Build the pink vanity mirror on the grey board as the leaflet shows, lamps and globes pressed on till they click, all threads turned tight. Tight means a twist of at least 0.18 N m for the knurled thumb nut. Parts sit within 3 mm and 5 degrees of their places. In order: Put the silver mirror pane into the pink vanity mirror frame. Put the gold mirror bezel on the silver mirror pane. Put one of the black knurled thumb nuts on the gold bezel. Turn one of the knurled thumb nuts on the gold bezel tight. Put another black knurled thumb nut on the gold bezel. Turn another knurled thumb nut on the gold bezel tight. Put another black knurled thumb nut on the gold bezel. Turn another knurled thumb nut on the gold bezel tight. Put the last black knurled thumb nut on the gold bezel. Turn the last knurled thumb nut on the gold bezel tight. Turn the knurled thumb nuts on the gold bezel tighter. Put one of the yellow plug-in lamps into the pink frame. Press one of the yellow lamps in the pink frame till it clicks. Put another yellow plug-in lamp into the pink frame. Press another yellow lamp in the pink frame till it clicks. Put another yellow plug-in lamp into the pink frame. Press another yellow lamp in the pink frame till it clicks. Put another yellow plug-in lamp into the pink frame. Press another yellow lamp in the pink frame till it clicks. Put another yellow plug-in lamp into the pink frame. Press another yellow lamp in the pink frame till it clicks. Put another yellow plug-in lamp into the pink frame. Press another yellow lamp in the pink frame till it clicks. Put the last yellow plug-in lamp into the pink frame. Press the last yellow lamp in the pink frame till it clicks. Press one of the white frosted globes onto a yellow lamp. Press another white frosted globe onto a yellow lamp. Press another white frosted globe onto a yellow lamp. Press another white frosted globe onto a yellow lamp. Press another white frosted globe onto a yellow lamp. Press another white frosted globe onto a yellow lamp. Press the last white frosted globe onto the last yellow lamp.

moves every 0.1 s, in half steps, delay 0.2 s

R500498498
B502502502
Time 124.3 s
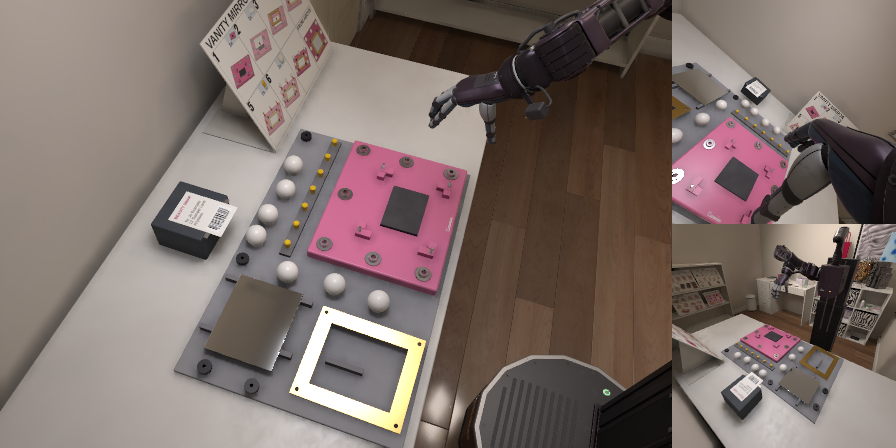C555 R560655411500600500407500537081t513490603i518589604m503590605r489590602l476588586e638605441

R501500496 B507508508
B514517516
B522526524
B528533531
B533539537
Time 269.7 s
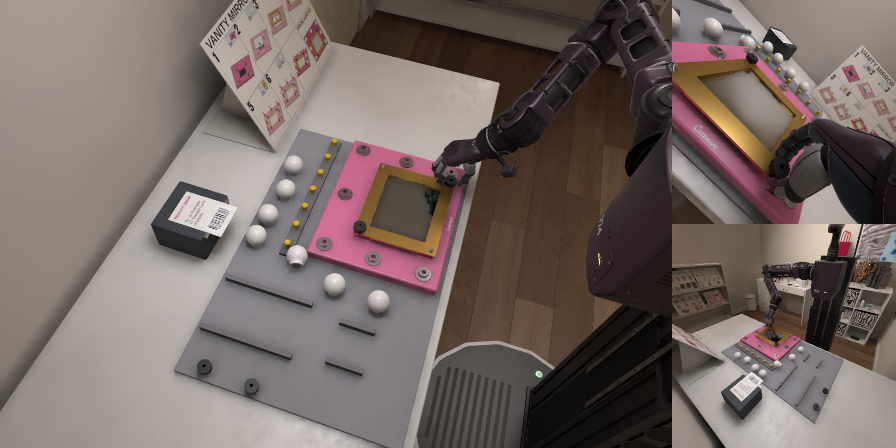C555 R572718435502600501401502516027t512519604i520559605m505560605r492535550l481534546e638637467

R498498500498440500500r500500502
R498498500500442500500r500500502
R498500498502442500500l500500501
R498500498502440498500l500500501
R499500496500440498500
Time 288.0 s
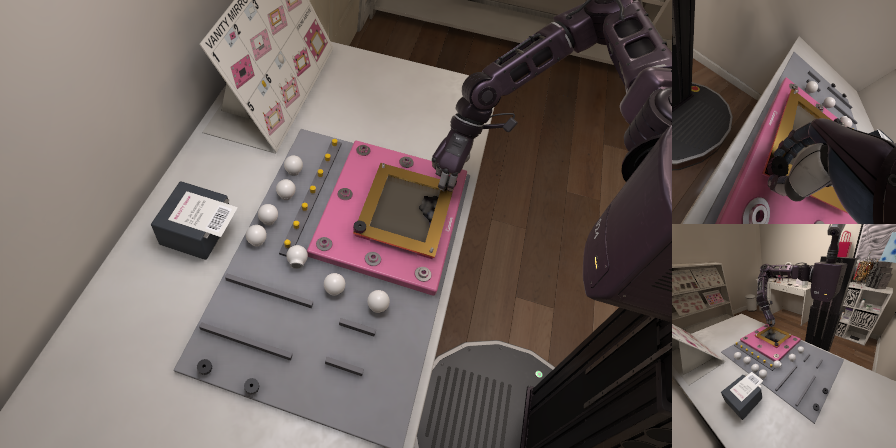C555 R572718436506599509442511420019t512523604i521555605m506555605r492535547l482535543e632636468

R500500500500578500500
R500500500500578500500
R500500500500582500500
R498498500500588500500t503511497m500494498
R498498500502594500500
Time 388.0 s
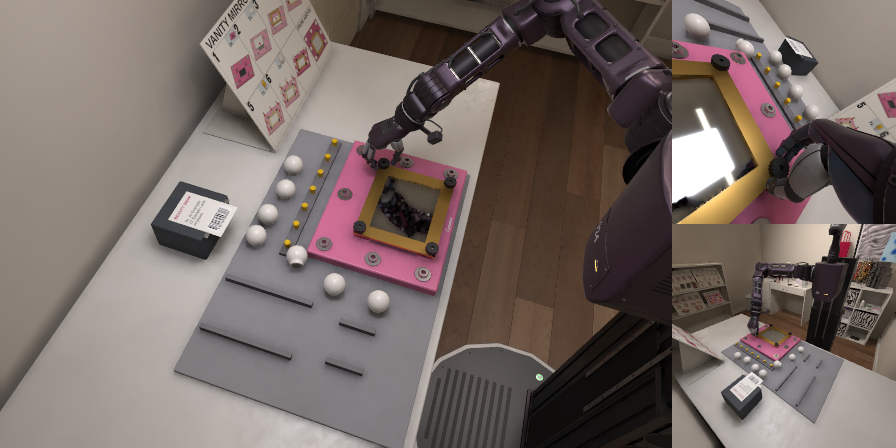C555 R536717447511599501401511487028t512519605i519559606m505560605r492535553l482533548e606630463

R503500496500436500500l500500501
R501498496500422500500r500499501l500500501
R501498496500406500500
R501498494500398502500
R501500496500396502500
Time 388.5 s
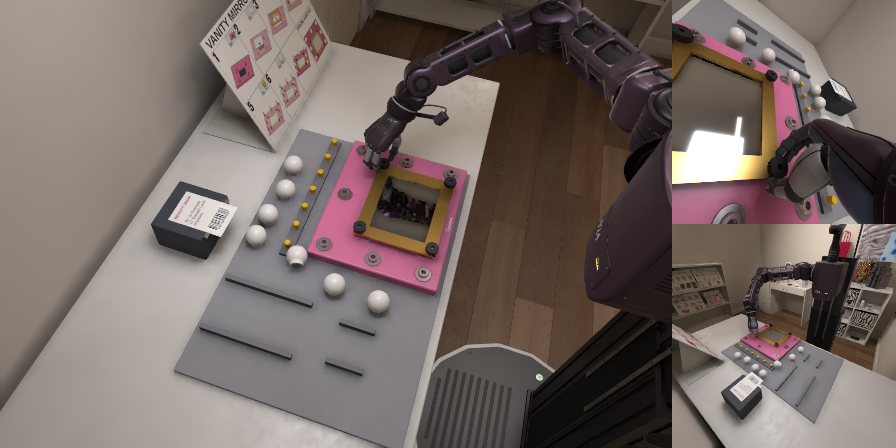C555 R536717448509599507425511434028t512519605i519559606m505560605r492535555l482532549e606639462

R501500496500394500500
R503500496502396500500e423504465
R503500496502402500500e426482462
R500498498502408500500e425470457
R500496500502434498500e444470463
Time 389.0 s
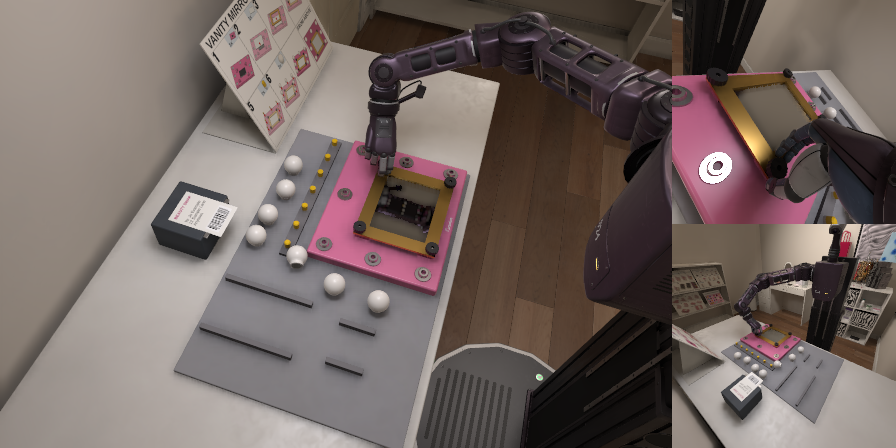C555 R536718447499600509509510401028t512519605i519559606m505560605r492534555l482532550e591645455

R502496502504470499500
hold
Rt500503500i500496500m500498500
R500498498500500500500t500505500i500493500m500495500
Rt500505500
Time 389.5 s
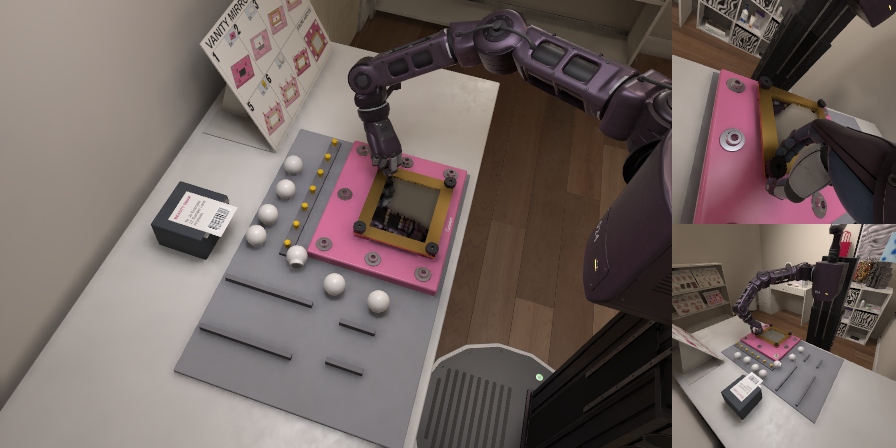C555 R536717447494599509552510415028t512519605i519559606m505560605r492534555l482532550e580640449

Rt500503500i500498499m500495500
Rt500500499m500495500
Rm500495500
Rt500506499i500494499m500499499
Rt500511498i499492499m500498498r500500498l501501499
Rl501500498
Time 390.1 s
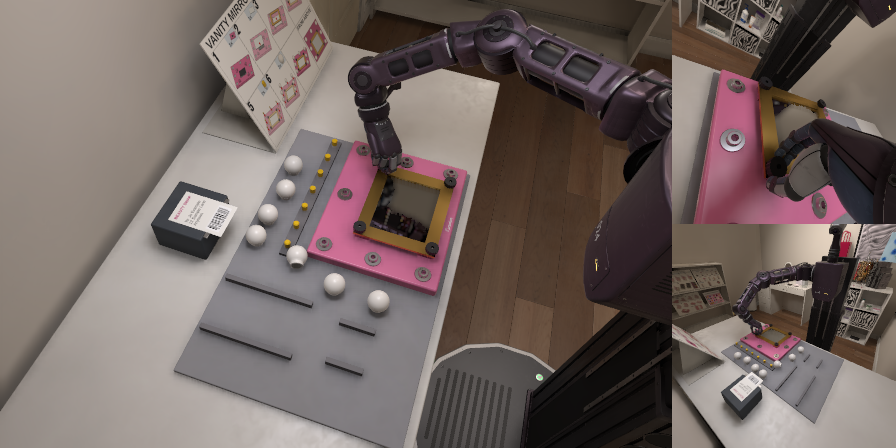C555 R536717447495599508552510415022t513521604i520556605m505554606r492534555l482532550e580640449

Rm500497499r500500497
Rl500500498
Ri499493498r500500498l500500498
Rr500500498
R500500498500530500500t501510498r500500498l501501498
R500500498502570500500m500496498r500500498
R500500498502596500500r500500498l500501498
R500500498500602500500t501511497i499493498r500500498l500500498
